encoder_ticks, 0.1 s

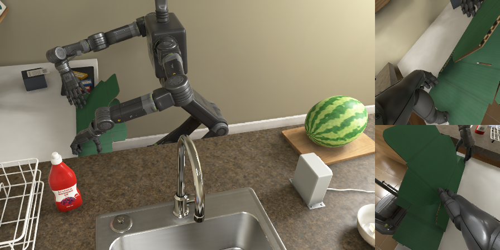R joints 78 -1 -69 56 91 -96 -29, 450 61 909, -34 -34 -87, -9 94 -33, 30, tips 55 104 75, 27 145 95, 4 154 101, -18 145 97, -40 123 86. L joints 86 89 -101 95 109 -38 -34, 423 480 856, 1 0 -100, -89 45 -1, 72, tips 15 -2 124, 21 -89 125, 4 -88 125, -12 -91 121, -27 -92 108. Torso joints 272. Base. Camera 275 1569 1740, -20 -78 -59, -97 24 2
2936,2033,1268,2684,3084,954,1715,30,55,104,75,27,145,95,4,154,101,-18,145,97,-40,123,86,3030,3066,899,3129,3286,1611,1667,72,15,-2,124,21,-89,125,4,-88,125,-12,-91,121,-27,-92,108,272,0,0,2048

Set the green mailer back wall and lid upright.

2938,2027,1264,2676,3082,950,1710,29,55,104,75,26,143,97,4,153,103,-17,145,97,-40,123,86,3019,3058,886,3122,3286,1619,1661,71,15,-4,125,21,-90,125,4,-89,125,-12,-91,121,-27,-92,108,271,0,0,2048
